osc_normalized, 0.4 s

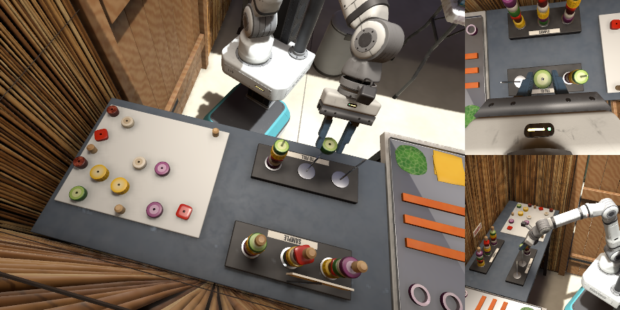R 482 458 183, 49 21 -84, 39 -92 0, 38. Camera 857 415 665, -39 -22 -89, -60 80 6

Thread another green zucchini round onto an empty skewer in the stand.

[-0.001, 0.002, -0.066, 0.000, 0.000, 0.000, 0.36]
